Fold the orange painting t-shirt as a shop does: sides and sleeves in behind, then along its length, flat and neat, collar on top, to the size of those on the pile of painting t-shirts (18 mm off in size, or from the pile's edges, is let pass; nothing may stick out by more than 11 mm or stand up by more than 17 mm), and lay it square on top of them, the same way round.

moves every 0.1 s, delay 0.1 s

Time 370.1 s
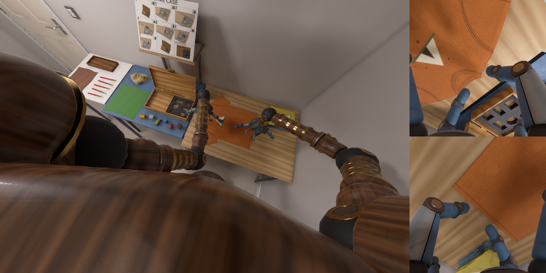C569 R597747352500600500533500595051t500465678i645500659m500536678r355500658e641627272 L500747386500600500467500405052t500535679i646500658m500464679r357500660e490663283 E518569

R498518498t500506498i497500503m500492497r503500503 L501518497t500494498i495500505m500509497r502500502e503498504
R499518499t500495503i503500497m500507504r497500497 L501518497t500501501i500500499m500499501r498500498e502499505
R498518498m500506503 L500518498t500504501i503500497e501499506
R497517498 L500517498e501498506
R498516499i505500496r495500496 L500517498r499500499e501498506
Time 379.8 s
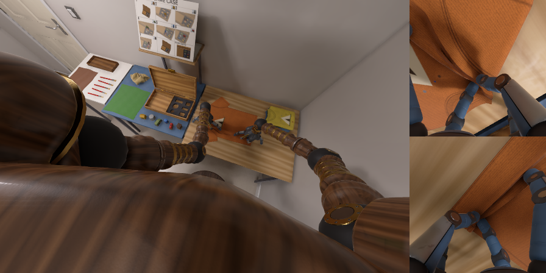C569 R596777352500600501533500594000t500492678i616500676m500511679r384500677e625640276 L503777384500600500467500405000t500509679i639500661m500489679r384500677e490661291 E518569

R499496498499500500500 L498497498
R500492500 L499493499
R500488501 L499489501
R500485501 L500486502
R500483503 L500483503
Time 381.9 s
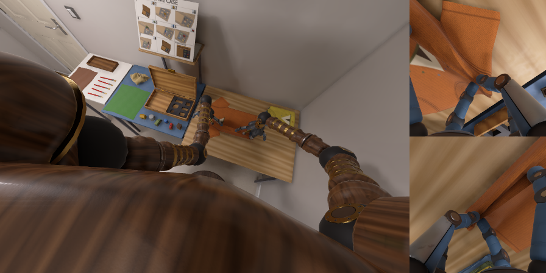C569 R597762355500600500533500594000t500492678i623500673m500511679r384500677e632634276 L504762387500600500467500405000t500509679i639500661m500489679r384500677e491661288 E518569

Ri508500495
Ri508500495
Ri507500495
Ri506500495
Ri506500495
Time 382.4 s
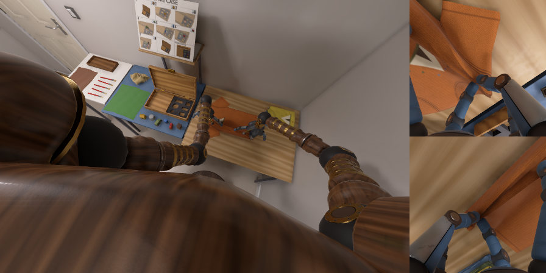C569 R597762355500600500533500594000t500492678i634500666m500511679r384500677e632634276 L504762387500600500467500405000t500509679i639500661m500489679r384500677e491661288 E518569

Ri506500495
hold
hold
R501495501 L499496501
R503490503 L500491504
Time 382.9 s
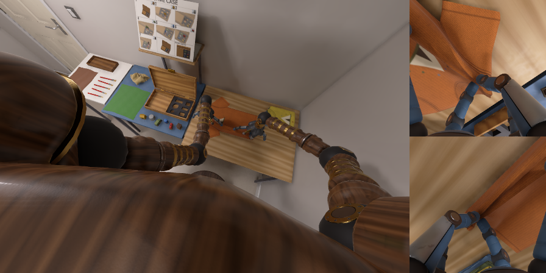C569 R597762355500600500533500594000t500492678i640500661m500511679r384500677e632634276 L504762387500600500467500405000t500509679i639500661m500489679r384500677e491661288 E518569

R503486506 L501487506
R502484507 L501485507
R502482508 L502482508e511493509
R502481509 L502480509e512492510
R502479510 L502479510e511492511
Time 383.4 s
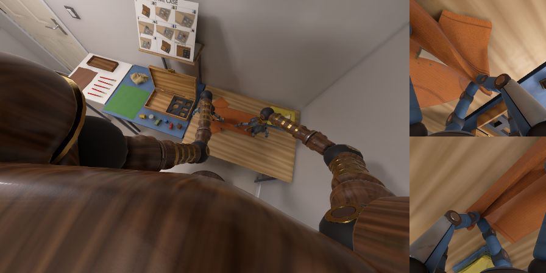C569 R599754359500600500533500594000t500492678i640500660m500511679r384500677e634630277 L505754392500600500467500405000t500509679i639500661m500489679r384500677e494659290 E518569

R503478510 L503479510
R503478510 L502479510
R503478510e504488509 L502479510
R502479510e503488510 L503479510
R502479510e502489509 L502480509
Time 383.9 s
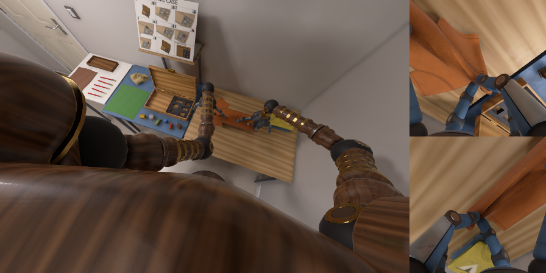C569 R601742365500600500533500594000t500492678i640500660m500511679r384500677e638625279 L507743398500600500467500405000t500509679i639500661m500489679r384500677e498656294 E518569

R502481508e502491507 L502481509
R502482508e501492507 L502482508
R502484507e501492506 L501484506
R501486506 L501486506
R500490504 L501490504
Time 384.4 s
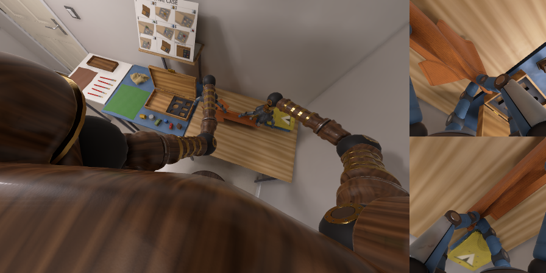C569 R603733370500600500533500594000t500492678i640500660m500511679r384500677e640619282 L509733402500600500467500405000t500509679i639500661m500489679r384500677e502653298 E518569

R500492503 L500493502
hold
hold
hold
hold
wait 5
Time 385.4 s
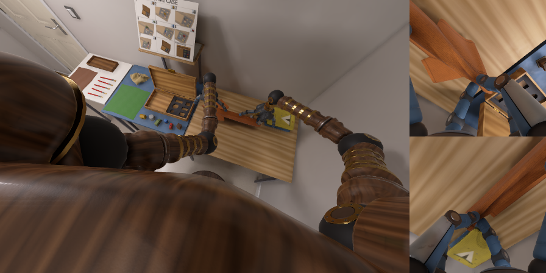C569 R603731371500600500533500594000t500492678i640500660m500511679r384500677e640618283 L509731403500600500467500405000t500509679i639500661m500489679r384500677e503651299 E518569

hold
R499501498503500499500 L498502498502500499500
R498504497504500498500 L498505497504500498500
R497506496505500498500 L498506496505500498500
R498506496505500498500 L497506496505500498500
R498506495505500498500 L497506495505500498500
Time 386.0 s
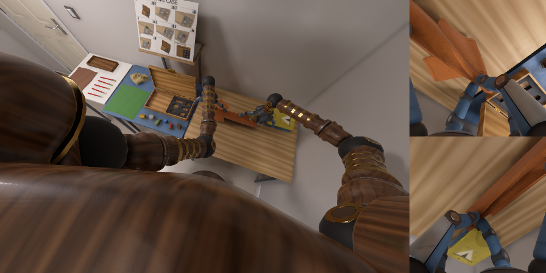C569 R603733370502600506533494594000t500492678i640500660m500511679r384500677e641619280 L509733403502600506467506406000t500509679i639500661m500489679r384500677e501654295 E518569

R497506495505500498500 L497507495505500498500
R497506495506500498500 L497507495505500498500
R497506494506500498500 L497506494506500498500
R497506492506500498500e502505491 L496507492506500498500
R496505492506500498500 L496506492506500498500
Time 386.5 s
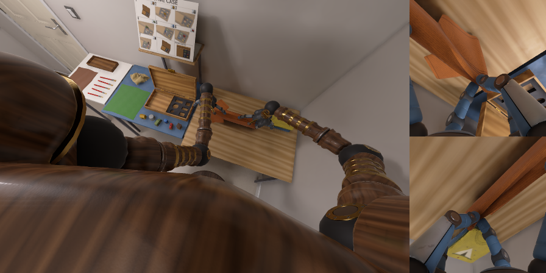C569 R602737368506599516532483593000t500492678i640500660m500511679r384500677e642623274 L508737401505599516468517407000t500509679i639500661m500489679r384500677e495659286 E518569

R496505491506500498500 L496506491506500498500e487508484
R496506491506500498500 L496506490506500498500
R496506490506500497500 L495506489506500497500
R496505489506500497500 L494506489505501497500
R494505488505500498500 L494506488505501498500
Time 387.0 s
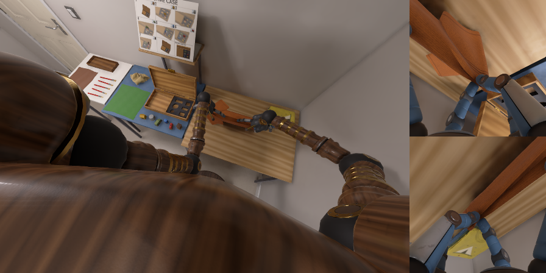C569 R601741364510596527531471591000t500492678i640500660m500511679r384500677e643627267 L507741396509596527469528409000t500509679i639500661m500489679r384500677e483666276 E518569

R495504489505500499500 L495505488504500498500
R496504490504500499500 L495504489504500498500e479506489
R496504491503500498500 L495504490503500499500e487503489
R496503491503500498500 L497503492503500499500
R496503490504500499500 L497503491503500498500
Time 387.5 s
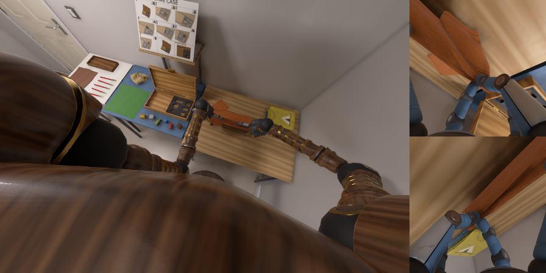C569 R599743359512593534530464588000t500492678i640500660m500511679r384500677e644631259 L505744392512593534469536412000t500509679i639500661m500489679r384500677e469670268 E518569

R496505488504500499500 L495504488503500498500
R495506487503500499500e498506490 L494505486503500499500
R494506487503500499500e498505492 L494506486503500500500
R495506488503500498500 L494508487503500500500e523493482
R495507488503500498500 L494508488503500499500e528491483
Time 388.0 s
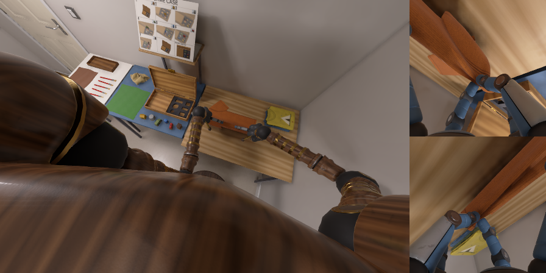C569 R597747354514591540530458586000t500492678i640500660m500511679r384500677e643635252 L503747386514591540470542414000t500509679i639500661m500489679r384500677e476669257 E518569

R495507489503500499500 L494508488503499499500e527490486
R494508488503500499500 L495508488503499500500e525490488
R495508488 L495508488e524489490
R495508488502500499500 L494508488502500500500e523489493
R495508488502500499500 L495508488502500499500e521489494
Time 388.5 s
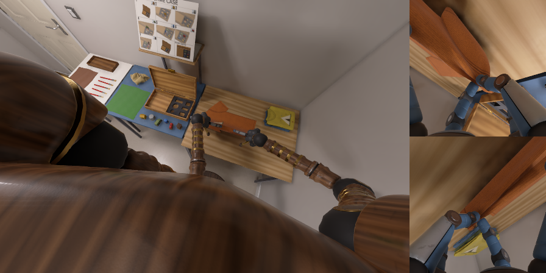C569 R595751348516588544529453583000t500492678i640500660m500511679r384500677e641639246 L501751380515589544471546416000t500509679i639500661m500489679r384500677e490663249 E518569

R495508489 L495508489e518491496
R497504494501500500500 L497504494501499500500t500478486e511495499
Le504499500
hold
hold
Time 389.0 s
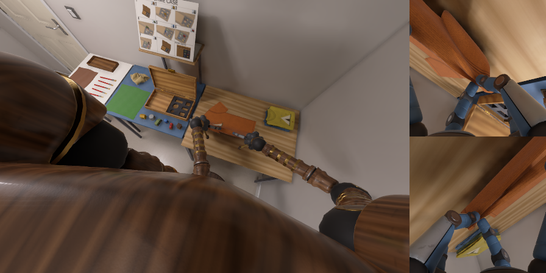C569 R593754344516587546529451582000t500492678i640500660m500511679r384500677e639641242 L500754377516587546472548417000t500508679i639500661m500488679r384500677e497659246 E518569

hold
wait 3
L498500499
hold
L499499499500501500500
L499499499
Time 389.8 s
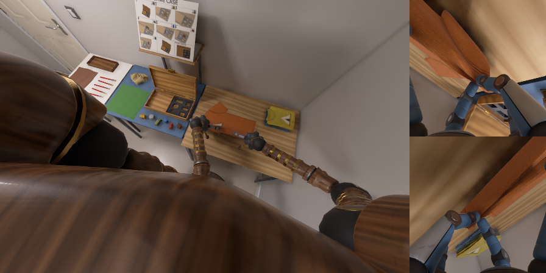C569 R593754344516587546529451583000t500492678i640500660m500511679r384500677e639641242 L500754377516588546472548417000t500508679i639500661m500488679r384500677e497659246 E518569

hold
hold
hold
R498503494501500499500 L497504495501500499500e509495500
R496507490 L495508490e517491499
R495508488 L495508488501500499500e518490499
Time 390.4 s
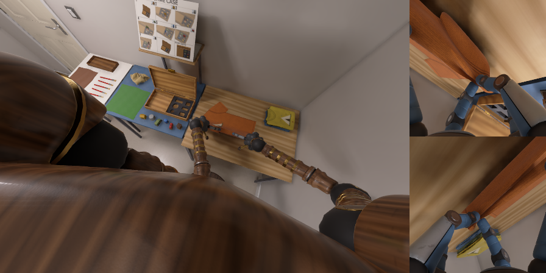C569 R593755343516587546528451582000t500492678i640500660m500511679r384500677e639641241 L499755375517587546471549418000t500508679i639500661m500488679r384500677e499659246 E518569

R495508488501500500500 L495508489501500500500e517490500
R495508488 L495508488e517490502
R494508488 L495507488e517490502
R495506488 L495507488e517490503
R495506488 L495507488e516490504
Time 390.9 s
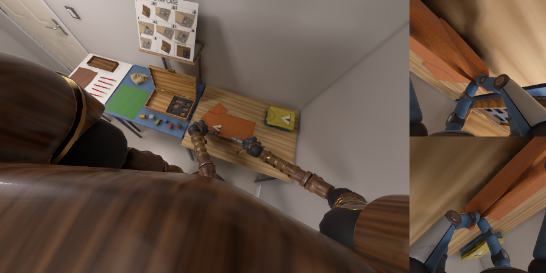C569 R591760337516586547528450582000t500492678i640500660m500511679r384500677e637644237 L497760369517587547471550418000t500508679i639500661m500488680r384500677e508653246 E518569

R495506488 L494507488e512492503
R495506488 L495506488e508494500
R495507488 L494506488e506496500
R495507489 L495507489e506496501
R495506489 L496507489e506496501
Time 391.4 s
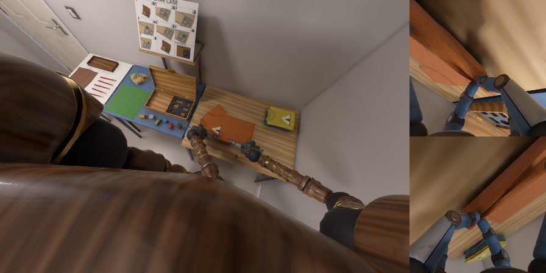C569 R589764331516586547528450582000t500492678i640500660m500511679r384500677e635645234 L495764363517587547471550418000t500508679i639500661m500488680r384500677e513650246 E518569

R496506489 L496507490e505496501
R496506490 L495507490e505497502
R496506490 L495506490e505497501
R496506490 L496506490e502498499
R496505491 L496506490e499499497
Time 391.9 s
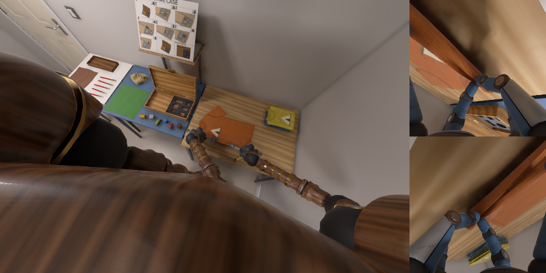C569 R587768325516586547528450582000t500492678i640500660m500511679r384500677e634647231 L493768358517587547471550418000t500508679i639500661m500488679r384500677e515648246 E518569

R496504492e491507486 L495506490e500499499
R497502495e486511478 L496505492e503498501
Re490508485 L498503495e503498502
hold
R500500500
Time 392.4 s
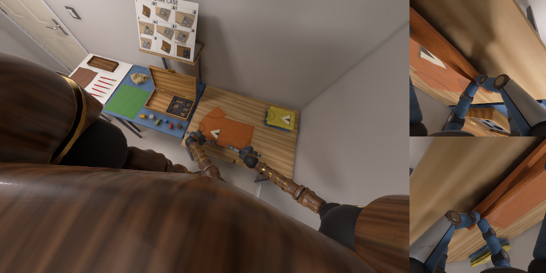C569 R586770323516587547528450582000t500492678i640500660m500511679r384500677e629650224 L492771354517587547471550418000t500508679i639500661m500488680r384500677e516648246 E518569

hold
hold
hold
hold
hold
Re496503496
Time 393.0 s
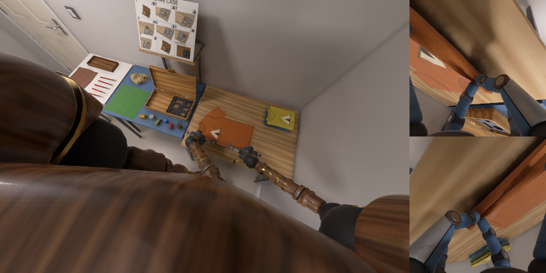C569 R586770323516587547528450582000t500492678i640500660m500511679r384500677e629650224 L492771354517587547471550418000t500508679i639500661m500488679r384500677e516648246 E518569

Re492505490
Re491505490
hold
Re496503497 L498500499
R498503496499500500500e503499506 L498502498499499500500
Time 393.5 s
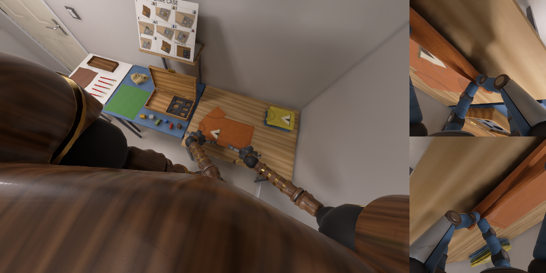C569 R586770323516587547528450582000t500492678i640500660m500511679r384500677e626652220 L492771354517587547471550418000t500508679i639500661m500488679r384500677e516648246 E518569

R496506494497500501500e511494517 L498504497498499501500
R497506494497500501500e509495515 L498505497497500501500
R497505494497500501500 L498505496497500501500
R498504494497500501500 L497504496497500501500
R498503496497500501500 L498503496497500501500
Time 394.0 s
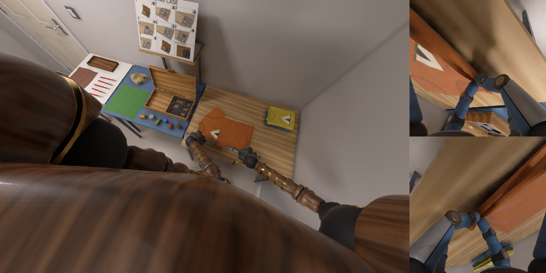C569 R585773320515589544529454584000t500492678i640500660m500511679r384500677e629651224 L491773352515589543471546416000t500508679i639500661m500488679r384500677e517647248 E518569

R498502497497500501500 L498502497498500501500
R498501497 L498502498
R499501498 L498501498499500500500
hold
hold
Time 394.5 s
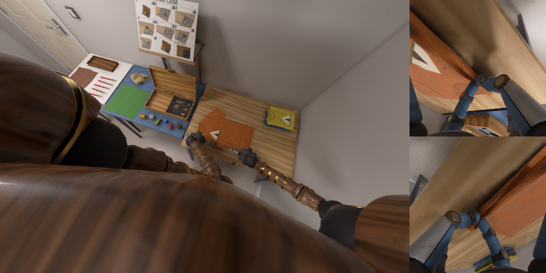C569 R584774319514590540530457585000t500492678i640500660m500511679r384500677e629650226 L491774351514590540471543414000t500508679i639500661m500488679r384500677e518647250 E518569

hold
Rt500511493i503500499m500479487r484500492 Lt500487491i504500498m500522486r484500491
Rt500489501i506500497m500506500r470500481 Lt500509500i507500496m500495499r470500480
R499498499t500481501m500514500r478500487 L499499500t500517499m500488499r473500482
Rt500475501m500521500r486500489 Lt500523499m500480499
Rt500487500m500514501r494500495 Lt500515500m500484501
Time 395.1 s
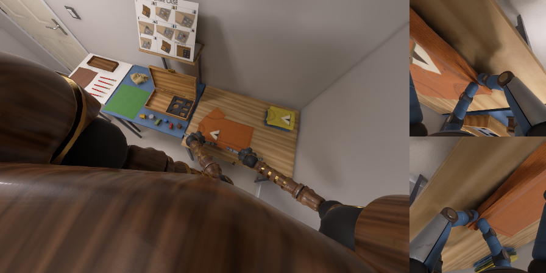C569 R584774319514590540530457585011t500483678i646500657m500514678r360500663e629650226 L491774351514591540471542414010t500516678i646500657m500486678r360500662e518647250 E518569

Rt500498500m500506501 Lt500504501m500493501
Rm500500501 Lt500497501m500500501
Rt500503500 Lt500497501
R499499500
hold
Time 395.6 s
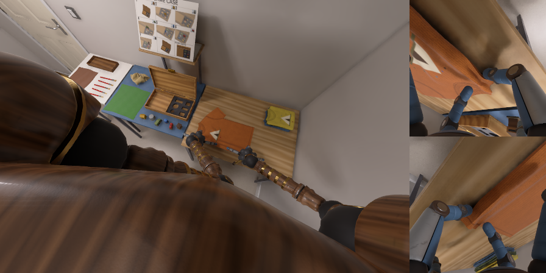C569 R584774319514590540530457585036t500473679i646500657m500528679r355500659e629650226 L491774351514591540471542414035t500527679i646500657m500473679r354500658e518647250 E518569

hold
L499499499
R499498499 L499498499
R499497499 L499497499
R499497499 L499497500
R499497499 L499497499
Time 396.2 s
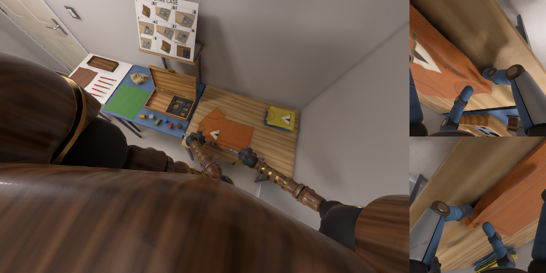C569 R585773319514590540530457585035t500473679i646500657m500527679r355500659e630650226 L491773351514591540471542414034t500527679i646500657m500473679r354500658e518646250 E518569

R498496499499500500500
R498497498 L499498498499500500500
R498498497499500500500 L498498497
R497498495498500501500 L498498495498500501500
R496498494496500501500 L497498493496500502500
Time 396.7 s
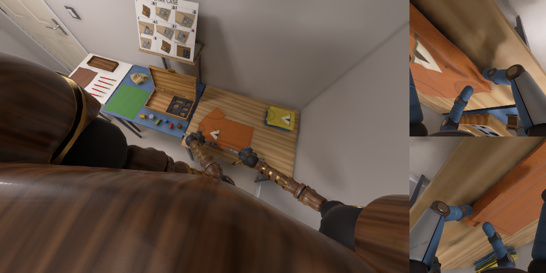C569 R584772318514591539530459586035t500473679i646500657m500527679r355500659e630650226 L490772350514591539471541414034t500527679i646500657m500473679r354500658e519646249 E518569

R497498492495500501500 L496498492495500502500
R496497490495500502500 L495498491495500501500
R495495490495500502500 L496496490495500502500
R496494490494500502500 L496495489494500502500
R496492490493500502500 L495492490493500502500
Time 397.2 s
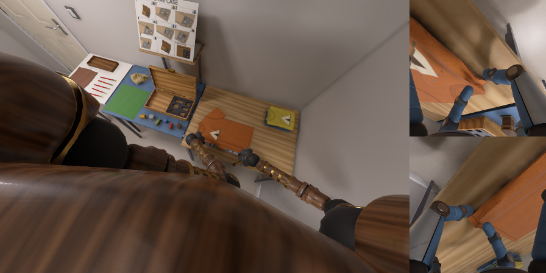C569 R582771313511595530531468590034t500473679i646500657m500527679r355500659e633648227 L489771345510595530469532410034t500527679i646500657m500473679r354500658e523643251 E518569

R496490491492500503500 L495490491492500503500
R497487493492500503500 L497487493492500503500
R497484496493500502500 L497485495493500502500
R498484498493500502500 L498484498493500502500
R499484499493500502500 L499484499493500502500
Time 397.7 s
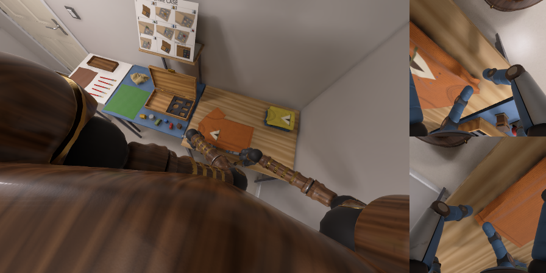C569 R581764309506598517532482593034t500473679i646500657m500527679r355500659e637644230 L487765341506598517468518407034t500527679i646500657m500473679r354500658e528638256 E518569

R499488500 L499489500496500502500
R498495500498500501500
hold
R499499499
hold
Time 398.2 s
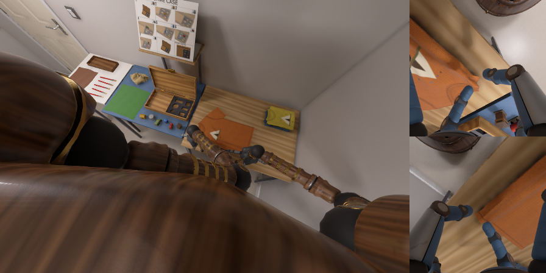C569 R581761308504599511532488594034t500473679i646500657m500527679r355500659e640641233 L487761341504599512468513406034t500527679i646500657m500473679r354500658e531635259 E518569

hold
R500500500
R500500500
R500500500 L499500500
hold
hold
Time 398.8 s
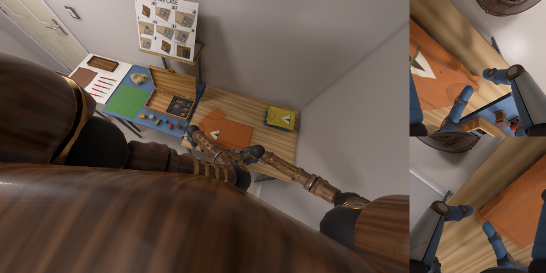C569 R581761309504599511532488594034t500473679i646500657m500527679r355500659e640641233 L487761341504599512468513406034t500527679i646500657m500473679r354500658e531635259 E518569

hold
B505501500
B515502500
B527503500
L500502503499500500500 B535504500
B537505500
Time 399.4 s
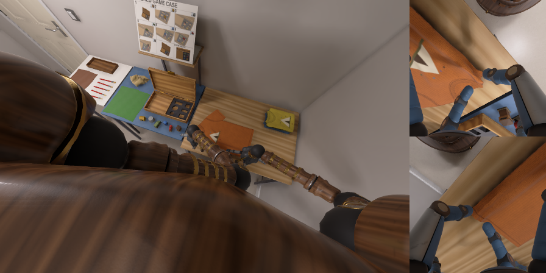C569 R581761310504599512532487594034t500473679i646500657m500527679r355500659e640642234 L488761343504599513468513406034t500527679i646500657m500473679r354500658e532635260 E518569

B532504500
B521503500
hold
hold
L498497494
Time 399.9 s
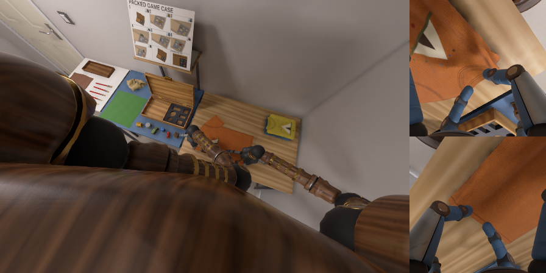C569 R580761306504599511532489594034t500473679i646500657m500527679r355500659e639641230 L487761338504599511468512406034t500527679i646500657m500473679r354500658e531635255 E518569

hold
hold
hold
hold
hold
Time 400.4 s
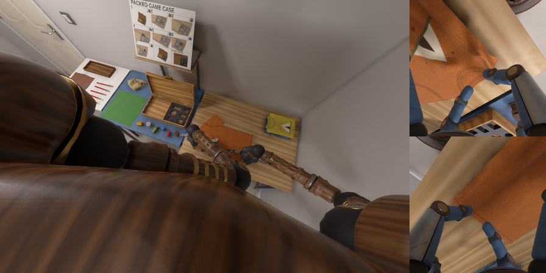C569 R581761309504599511532488594034t500473679i646500657m500527679r355500659e640641233 L487761341504599512468512406034t500527679i646500657m500473679r354500658e531635259 E518569

hold
hold
R501500504500500500500 L501500504500500500500
R503501512499500500500 L503501512499500500500
R505501517498500500500 L505502517498500501500
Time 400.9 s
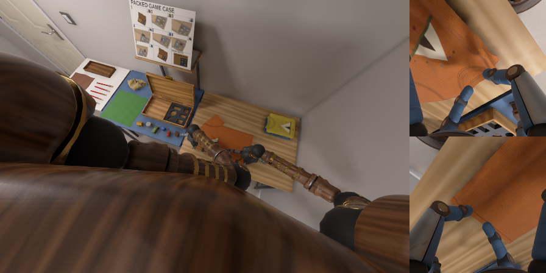C569 R582761311504599511532488594034t500473679i646500657m500527679r355500659e640641235 L488761343504599512468512406034t500527679i646500657m500473679r354500658e532635261 E518569

R506502518498500501500 L507502519498500501500
R506502519498500501500 L508502520498500500500
R507501520 L509501520498500500500
R508501522499500500500 L509501521498500501500
R508501523498500501500 L509502523498500501500
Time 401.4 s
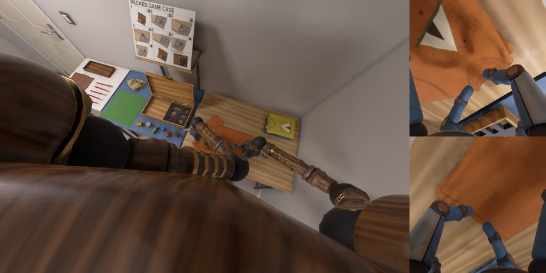C569 R586763320503600507532492594034t500473679i646500657m500527679r355500659e638642241 L492763353502600507467508406034t500527679i646500657m500473679r354500658e531636269 E518569

R508501524498500501500 L509502524498500500500
R509502524498500501500 L509502524498500500500e497499526
R508502523498500501500 L509502523498500501500e497498526
R508501522498500500500 L509501522e496499524
R507501520499500500500 L508501519499500500500
